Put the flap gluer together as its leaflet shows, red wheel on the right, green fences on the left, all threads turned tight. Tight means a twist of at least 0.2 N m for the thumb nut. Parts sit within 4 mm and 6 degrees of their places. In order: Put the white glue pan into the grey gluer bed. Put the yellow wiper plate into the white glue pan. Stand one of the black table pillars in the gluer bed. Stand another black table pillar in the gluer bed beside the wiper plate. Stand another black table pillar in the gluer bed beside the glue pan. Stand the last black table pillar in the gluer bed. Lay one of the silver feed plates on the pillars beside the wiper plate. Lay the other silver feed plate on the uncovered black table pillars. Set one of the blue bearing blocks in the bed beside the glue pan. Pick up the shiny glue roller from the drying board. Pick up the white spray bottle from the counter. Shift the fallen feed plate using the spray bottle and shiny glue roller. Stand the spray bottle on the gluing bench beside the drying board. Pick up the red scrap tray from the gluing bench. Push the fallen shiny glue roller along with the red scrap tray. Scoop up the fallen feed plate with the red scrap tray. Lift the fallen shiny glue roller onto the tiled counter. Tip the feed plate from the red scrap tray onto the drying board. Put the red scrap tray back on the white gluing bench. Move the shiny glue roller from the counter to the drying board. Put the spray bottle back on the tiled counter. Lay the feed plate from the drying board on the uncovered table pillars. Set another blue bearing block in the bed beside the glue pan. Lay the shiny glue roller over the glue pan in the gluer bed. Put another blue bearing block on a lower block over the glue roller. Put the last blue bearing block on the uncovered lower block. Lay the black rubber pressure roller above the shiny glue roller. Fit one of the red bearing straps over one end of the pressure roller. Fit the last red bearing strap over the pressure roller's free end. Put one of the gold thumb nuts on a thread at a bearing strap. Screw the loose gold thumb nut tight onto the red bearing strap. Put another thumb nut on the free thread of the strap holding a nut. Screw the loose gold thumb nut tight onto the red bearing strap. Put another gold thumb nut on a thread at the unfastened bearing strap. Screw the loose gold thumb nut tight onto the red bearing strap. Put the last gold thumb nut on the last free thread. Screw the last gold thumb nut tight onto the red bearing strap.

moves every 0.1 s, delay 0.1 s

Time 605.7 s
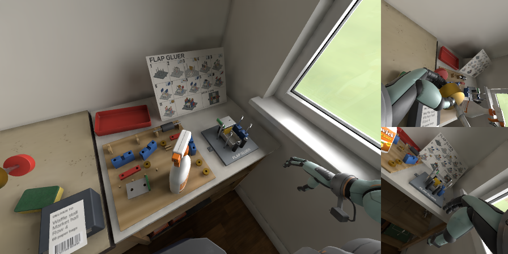C549 R599609297495598517472482594064t513501605i518578605m504577605e627547200 L404575274597504524521435427024t512476604i518439605m503439605e390598187 E478536

L507496511507507505500
L507497511507507505500
L508497510507507505500
L508497510508507504500
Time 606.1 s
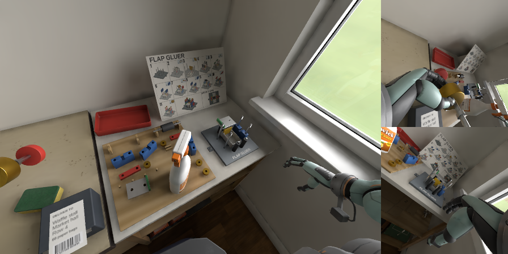C549 R599609296495598517472482595064t513501605i518578605m504577605e627547200 L407575279599510513517444419024t512476604i518440605m503439605e389598195 E478536

L507497510508506503500e505506520
L506497508507505502500
L505497505505504502500
L503497502503502501500
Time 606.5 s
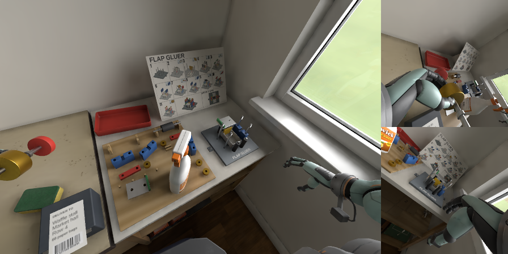C549 R599609296495598517472483595064t513501605i518578605m504577605e627547200 L410575283599514505511454412024t512476604i518440605m503439605e391600203 E478536

hold
hold
hold
hold
hold
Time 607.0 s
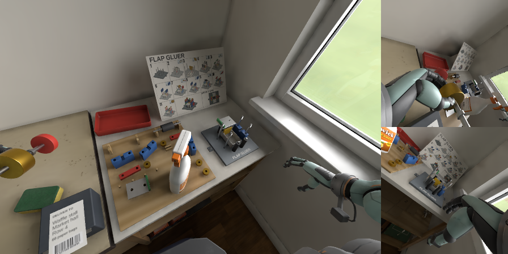C549 R599609296495598517472482595064t513501605i518578605m504577605e627547200 L411575284599515504510456411024t512476604i518440605m503439605e391600204 E478536

L501498498
hold
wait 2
Le495495496
Le485483485
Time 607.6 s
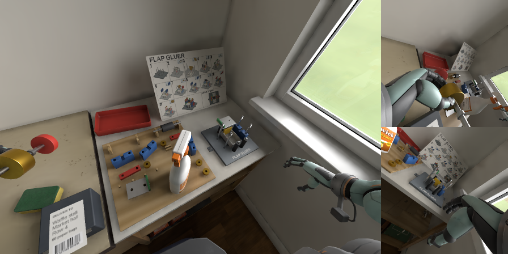C549 R599609296495598517472482595064t513501605i518578605m504577605e627547200 L411575284599515504510456411024t512476604i518440605m503439605e391600204 E478536

Le479473478
Le479467478
Le480464480
L500498499501500500500e482462483
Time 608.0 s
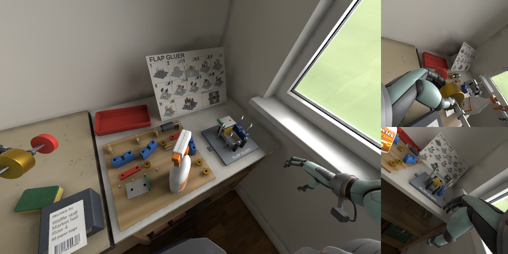C549 R599609296495598517472482594064t513501605i518578605m504577605e627547200 L411575284599515503510456411024t512477604i518440605m503439605e383590195 E478536

Lt502478492m502508498e486468488
L500498499500500500500
hold
hold
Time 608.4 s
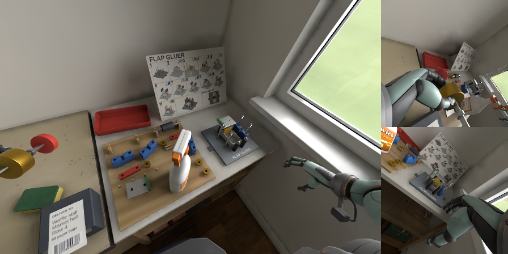C549 R599609296495598517472483595064t513501605i518578605m504577605e627547200 L411575284599515503510456411024t512476604i518440605m504439605e378577190 E478536

hold
L503499502502502502500
L505500506503505505500
L507501510505507507500
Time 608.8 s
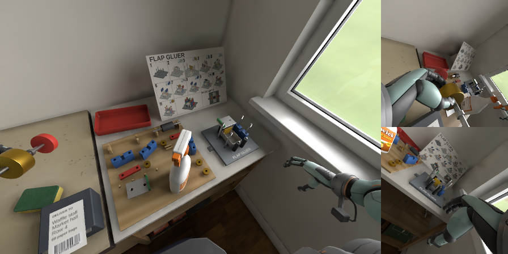C549 R599609296495598517472482594064t513501605i518578605m504577605e627547200 L411575284599517502509457410024t512476604i518440605m504439605e378577191 E478536

L509503512506508509500
L510503513507509509500
L510503513508509509500
L510504513509509509500
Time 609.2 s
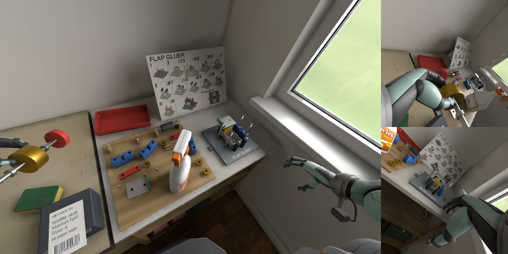C549 R599609296495598517472483595064t513501605i518578605m504577605e627547200 L414577289595529492502465406024t512476604i518440605m504439605e377578200 E478536

L510503513509509508500
L510503513510509507500
L510504513510510508500
L511504513510510508500
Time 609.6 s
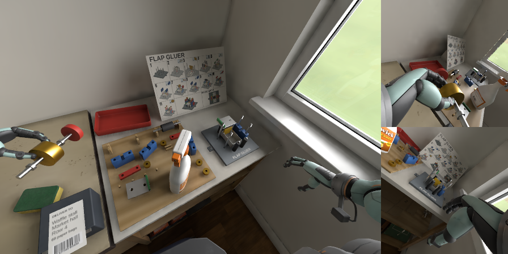C549 R599609296495598517472482595064t513501605i518578605m504577605e627547200 L419581295589543483492478403024t512476604i518440605m505439605e379581210 E478536

L511503513510510508500
L511503514509510508500
L511502514509510509500
L511502514510511510500
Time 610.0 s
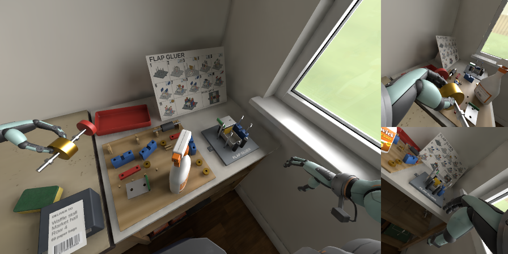C549 R599609296495598517472482595064t513501605i518578605m504577605e627547200 L423584302579556476478490403024t512476604i518440605m505439605e382583220 E478536

L511503514510511511500
L512503515510511511500
L512502514510511510500t503478492i499516495m499508498
L511502514511511510500
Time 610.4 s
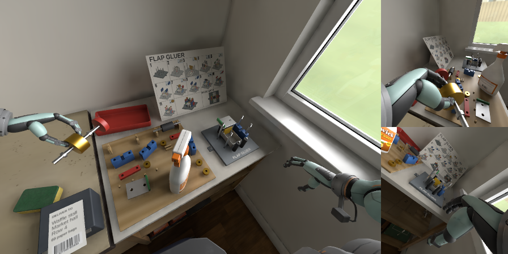C549 R599609296495598517472482595064t513501605i518578605m504577605e627547200 L428587308564572473462499407024t512476604i518440605m505439605e386582231 E478536

L512503514511511510500
L512504514511511510500
L512505514510512510500
L512505514510512511500
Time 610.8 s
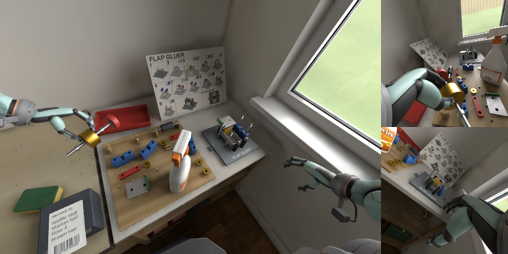C549 R599609296495598517472482595064t513501605i518578605m504577605e627547200 L432590315547585475446506416024t513477604i517440605m503439605e391582240 E478536

L513506514510512512500
L513506514509512512500
L513507514509512512500
L512507514510512512500e519502517
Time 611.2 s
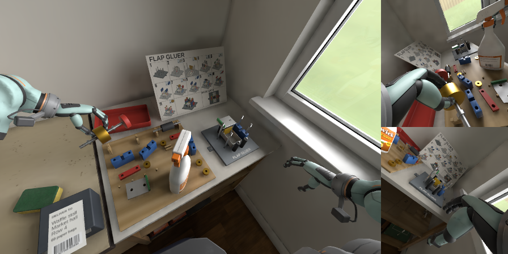C549 R599609296495598517472483595064t513501605i518578605m504577605e627547199 L437594322527594481430505429024t513477604i517440605m503439605e397581249 E478536

L512507513511512511500e519504514
L512510512511512510500
L511512511511511509500
L508515508508508507500
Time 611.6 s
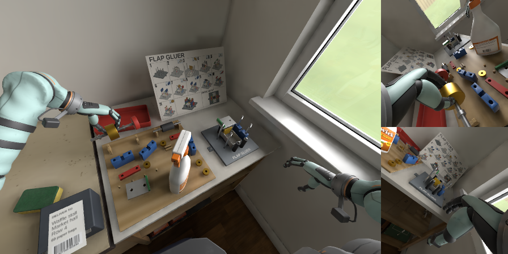C549 R599609296495598517472483595064t513501605i518578605m504577605e627547199 L442600329507599492417502444024t513477604i517440605m503439606e405582255 E478536

L504516504505504504500
L501513500
L500508498
L500502499
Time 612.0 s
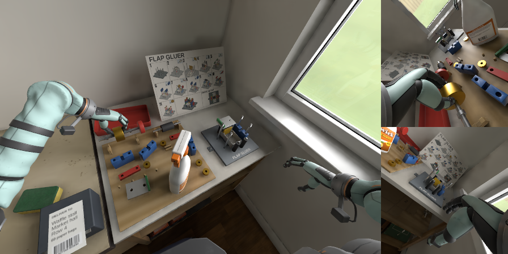C549 R599609296495598517472483595064t513501605i518578605m504577605e627547199 L444607332500600500413500451024t513476604i517440605m503439606e408586255 E478536

hold
hold
hold
L499497498
L499499498
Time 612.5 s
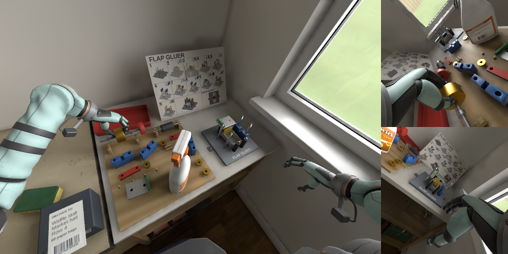C549 R599609296495598517472482595064t513501605i518578605m504577605e627547200 L444609332500600500413500451024t513476604i517440605m503439606e409586255 E478536

L500502498501501499500
L500505498t501478492
L499507498501501498500
L499508499501501498500
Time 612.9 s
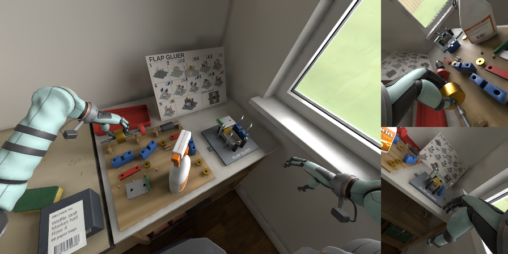C549 R599609296495598517472482595064t513501605i518578605m504577605e627547200 L444611332500600501413501451024t513476604i517440605m503439606e409587254 E478536

L500509498501501498500
L500508498
L500505498501501499500
L500502499
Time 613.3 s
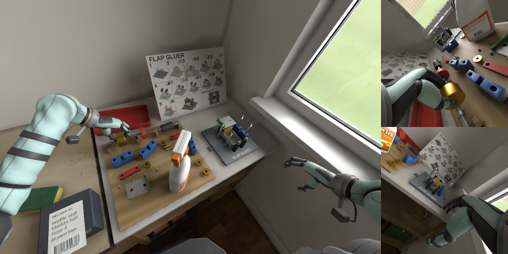C549 R599609296495598517472482595064t513501605i518578605m504577605e627547200 L444616332503600501412503453024t512476604i517440605m503439606e410590253 E478536

hold
hold
L499497498
hold
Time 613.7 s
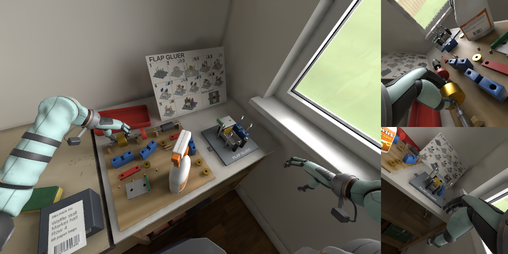C549 R599609296495598517472482595064t513501605i518578605m504577605e627547200 L444617332503600502412504453024t512476604i517440605m503439606e410591253 E478536

L500498499501499499500
L500501499501498499500
L499503499500498500500
L499502499
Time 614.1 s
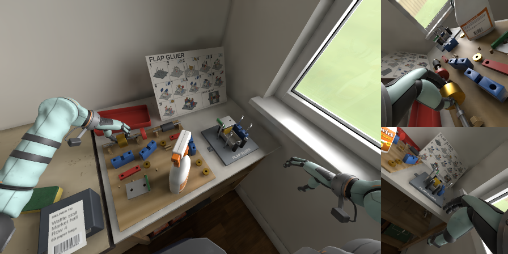C549 R599609296495598517472482595064t513501605i518578605m504577605e627547200 L444618332503600502412504452024t512476604i517440605m503439606e410591252 E478536

L500501499
L500502499
hold
hold
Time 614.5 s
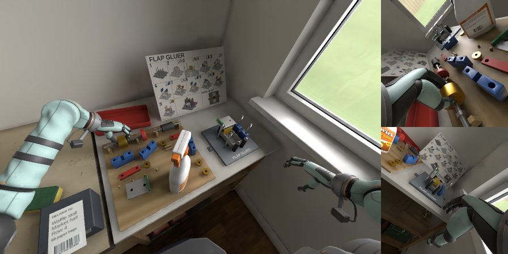C549 R599609296495598517472482595064t513501605i518578605m504577605e627547200 L444620332503600502413504451024t512476604i517440605m503439606e411592252 E478536

hold
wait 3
L499497498
hold
hold
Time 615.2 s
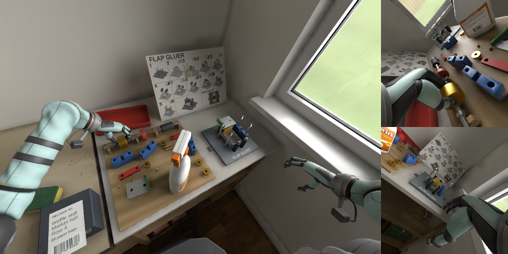C549 R599609296495598517472482595064t513501605i518578605m504577605e627547200 L444621332503600502413504451024t512476604i517440605m503439606e411592252 E478536

hold
L499498500
L499499500
hold
L500500499t501484495i500512497m500506498
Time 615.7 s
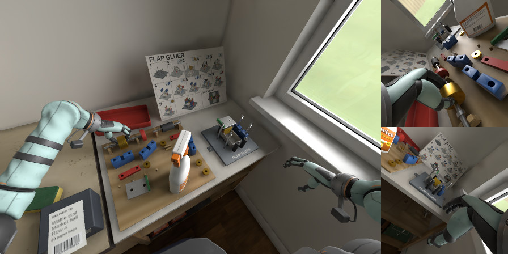C549 R599609296495598517472482595064t513501605i518578605m504577605e627547200 L444621332503600502413504451024t512476604i517440605m503439606e411592252 E478536

Lt500494498i500504499m500502499
L499499499t500501500i500499500m500499500
Lt500501500i500499500m500498500
Lt500502500i500498500m500498500
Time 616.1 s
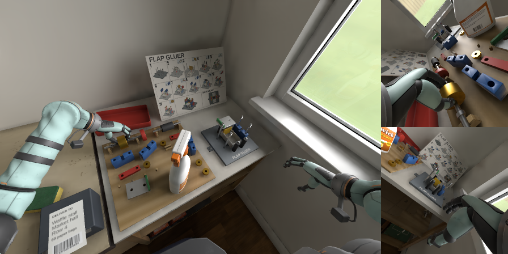C549 R599609296495598517472482595064t513501605i518578605m504577605e627547200 L443621333503600502413504451027t512478604i517438605m503438606e411592252 E478536

Lt500502500i500498500m500498500
Lt500507500i500494500m500495500
Lt500509500i500493500m500495500
Li500496500m500497500
